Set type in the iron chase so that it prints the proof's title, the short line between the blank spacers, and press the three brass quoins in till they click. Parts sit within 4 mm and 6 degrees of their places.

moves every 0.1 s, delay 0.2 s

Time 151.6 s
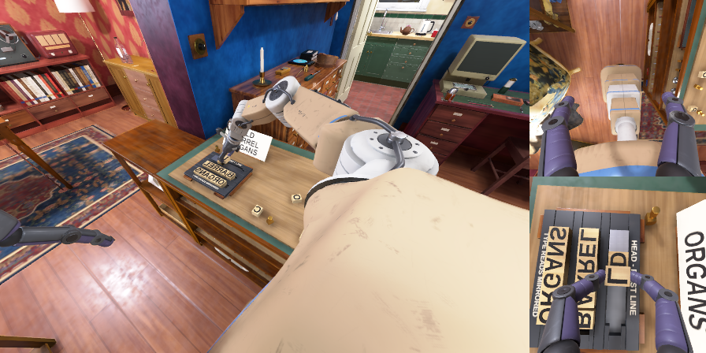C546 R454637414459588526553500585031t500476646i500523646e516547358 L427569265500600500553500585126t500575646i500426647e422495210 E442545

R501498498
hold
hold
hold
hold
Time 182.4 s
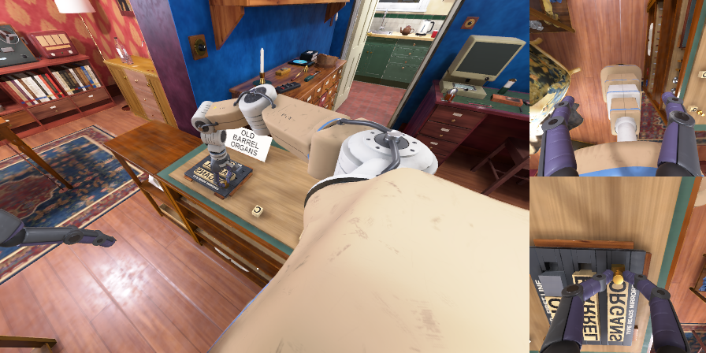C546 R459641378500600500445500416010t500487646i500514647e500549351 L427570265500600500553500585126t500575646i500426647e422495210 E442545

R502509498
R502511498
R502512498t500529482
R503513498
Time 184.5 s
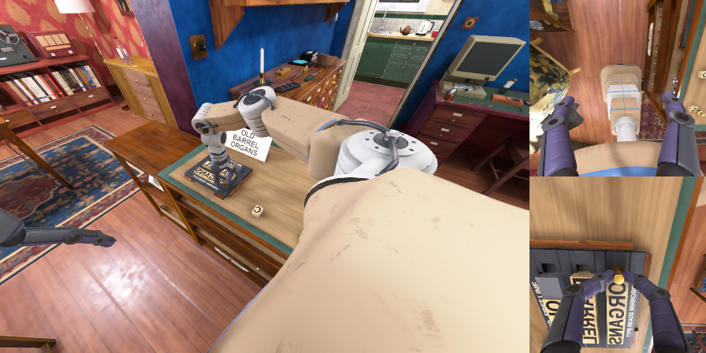C546 R458643378500600500445500417008t500488645i500513646e500550350 L427570265500600500553500585126t500575646i500426647e422495210 E442545

R502513498
hold
R503513498
hold
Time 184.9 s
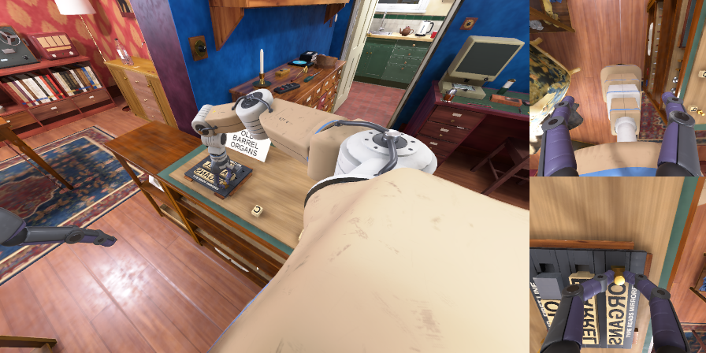C545 R458644379500600501445500417008t500489644i500513646e498551351 L426570266500600500553500585126t500575646i500426647e422495212 E442545

hold
R503507498t500527485i500459474
R503501498t500522489i500466481
R503498498t500516493i500474487
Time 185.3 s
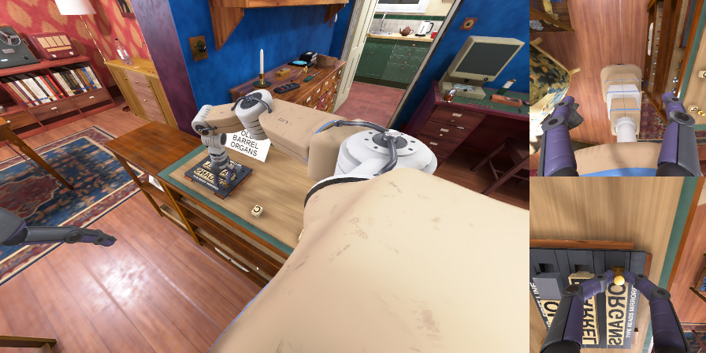C545 R458644379500600500445500416008t500489644i500513646e498551350 L426570266500600500553500585126t500575646i500426647e422495212 E442545

R503496498t500510496i500483493
Rt500507497i500487495
Rt500506498i500490497
Rt500504499i500492498
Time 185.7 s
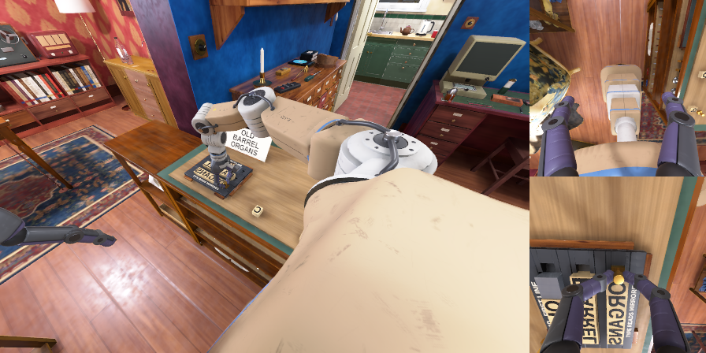C546 R459643378500600500445500416009t500488645i500513646e500550350 L427570265500600499553500585126t500575646i500426647e423495210 E442545

Rt500504499i500494498
hold
R501497498i500493498
hold
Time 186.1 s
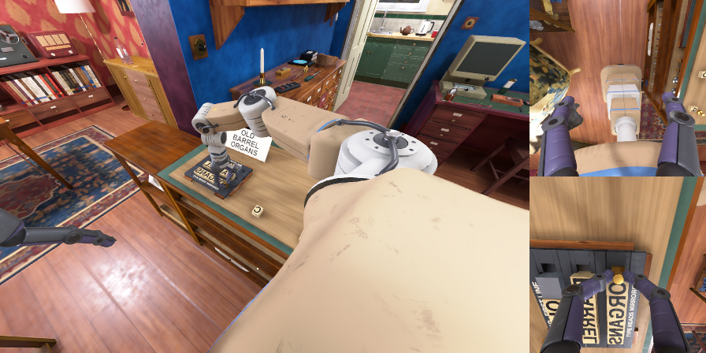C546 R459643378500600500445500416010t500487646i500514647e500550350 L427570265500600500553500585126t500575646i500426647e422495210 E442545

Rt500505498
hold
hold
R501497497
R501496497
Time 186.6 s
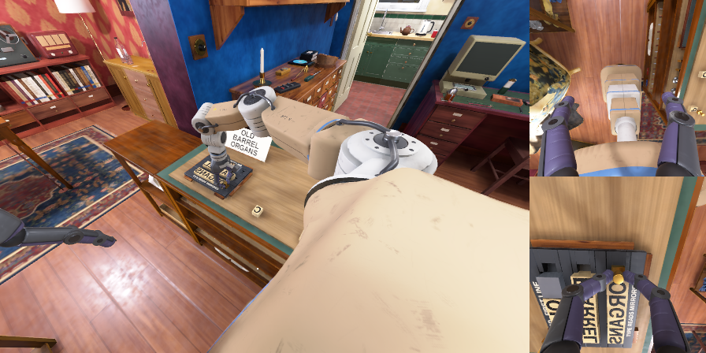C546 R459643378500600500445500416011t500487646i500514647e500550350 L427570265500600500553500585126t500575646i500426647e422495210 E442545

hold
R502497498
hold
hold
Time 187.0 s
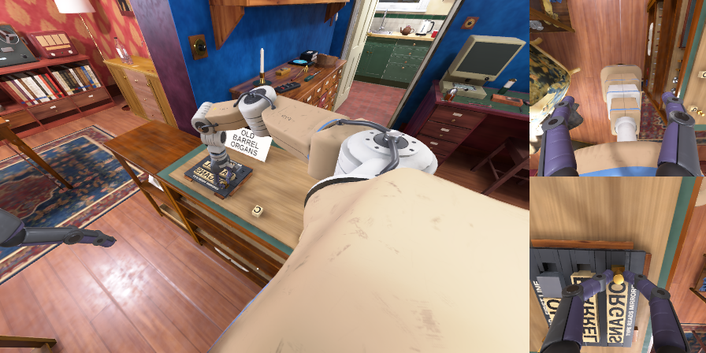C546 R458642378500600500445500416010t500487646i500514647e500549350 L427570265500600500553500585126t500575646i500426647e422495210 E442545

hold
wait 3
R502498497
hold
hold
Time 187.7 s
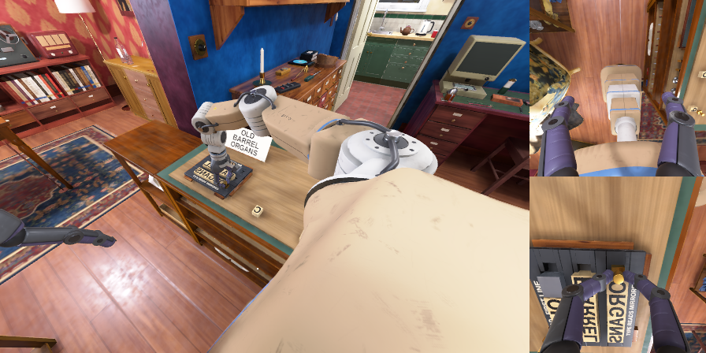C546 R459642378500600500445500416011t500487646i500514647e500549351 L427570265500600500553500585126t500575646i500426647e422495210 E442545

hold
R501496498t500508497i500488496
R501493498t500510496i500487495
R501490498i500486495
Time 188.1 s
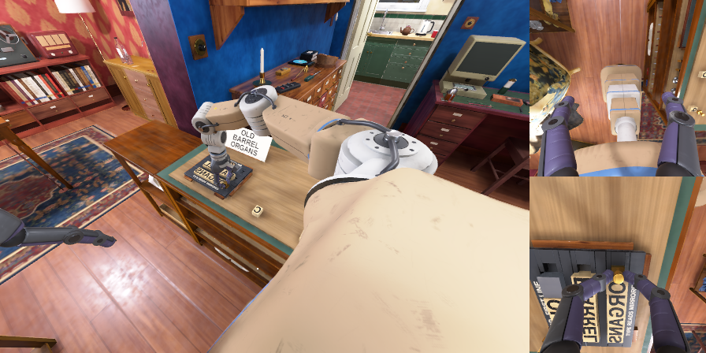C546 R459642378500600500445500416011t500487646i500514647e501549351 L427570265500600500553500585126t500575646i500426647e422495210 E442545

R502488498i500486494
R502488497
R501491497
R501494498
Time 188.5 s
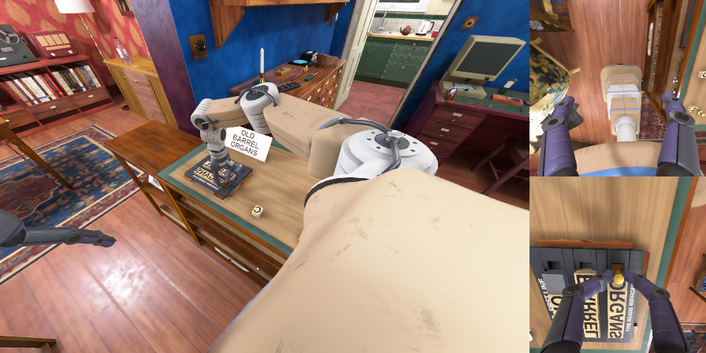C546 R459639378500600500445501416010t500487646i500513647e501547351 L427570265500600500553500585126t500575646i500426647e422495210 E442545

hold
hold
hold
R501500498500502500500
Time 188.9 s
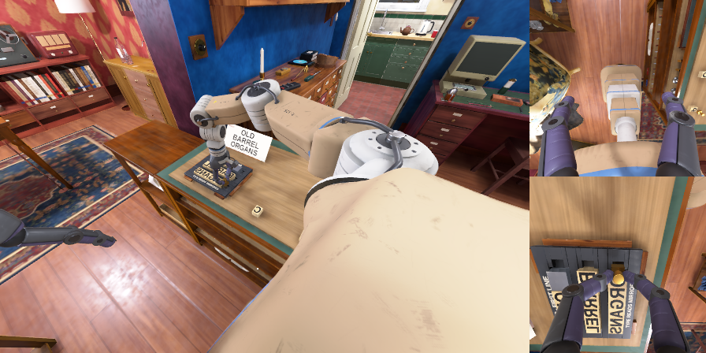C546 R459637378500600500445500416010t500487646i500513647e502546352 L427570265500600500553500585126t500575646i500426647e422495210 E442545

R501502498500503500500
R501505497
R501507497
R501508498
R501506498
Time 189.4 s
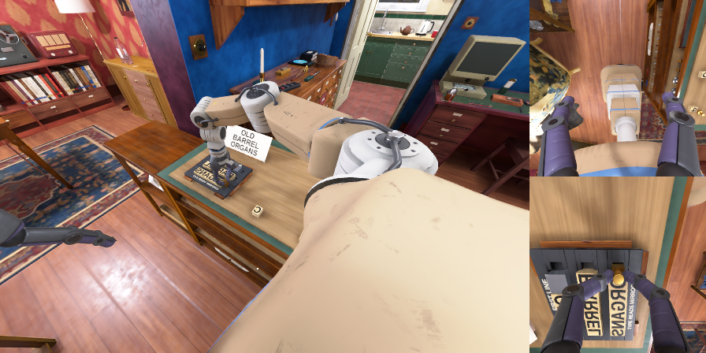C546 R459639378500600500443500418010t500487646i500513647e501547351 L427570265500600500553500585126t500575646i500426647e422495210 E442545

hold
hold
R502498498
hold
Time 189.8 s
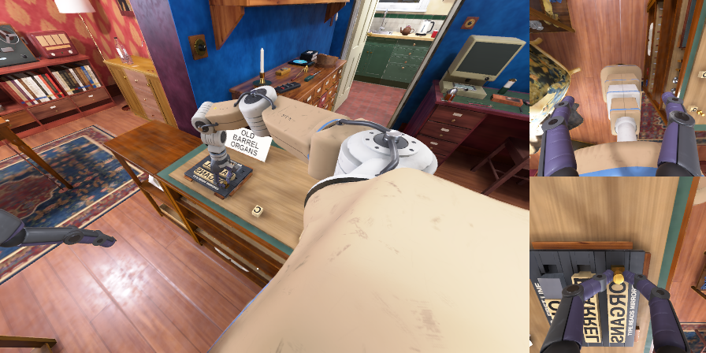C546 R459642378500600500443500418009t500487646i500513647e500549351 L427570265500600500553500585126t500575646i500426647e422495210 E442545

R502499498t500513494i500482492
R501502498t500522488i500469483
R502505498t500531480i500457470
R502506498i500456469
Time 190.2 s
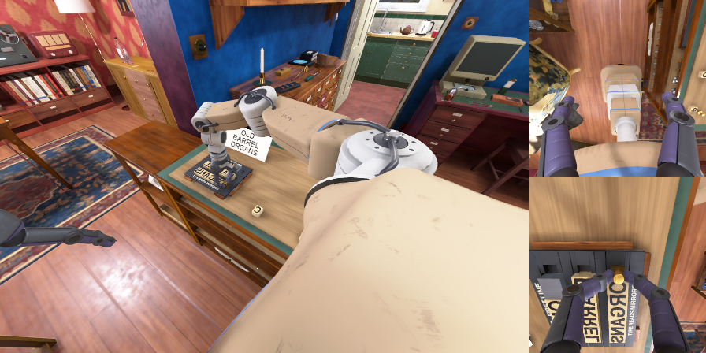C546 R459642378500600500443500418009t500488646i500513647e500549351 L427570265500600500553500585126t500575646i500426647e422495210 E442545

R502508498
R502510498t500529482
R502512497i500456469
hold
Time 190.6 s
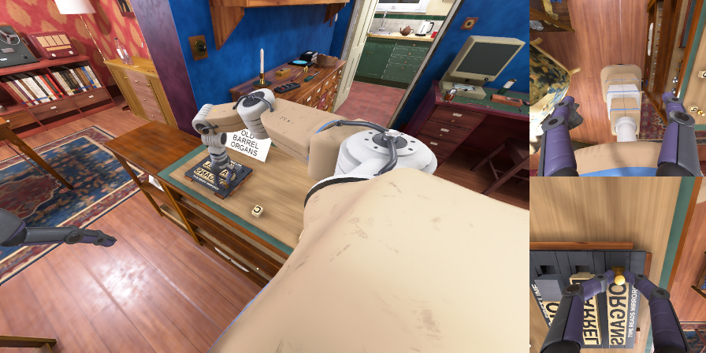C546 R458643379500600500443500418007t500489644i500513646e499551351 L427570265500600500553500585126t500575646i500426647e422495211 E442545

hold
R503506498t500527485i500459473
R503500498t500522489i500466480
R503498498t500516493i500474487
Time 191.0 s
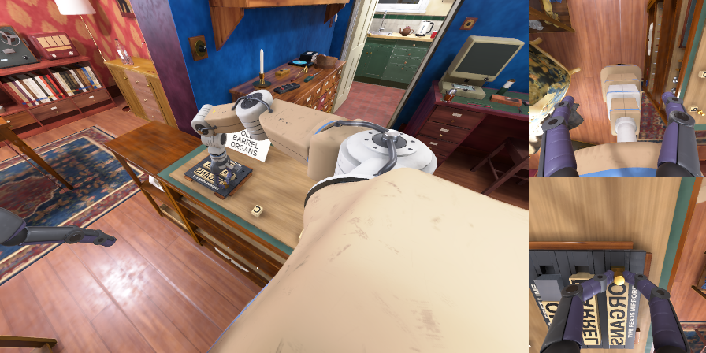C546 R458644379500600500443500418007t500489644i500513646e498551350 L426570266500600500553500585126t500575646i500426647e422495212 E442545

R503496498t500512496i500480492
Rt500509497i500484494
R502497497t500508497i500487495
Rt500507497i500489496
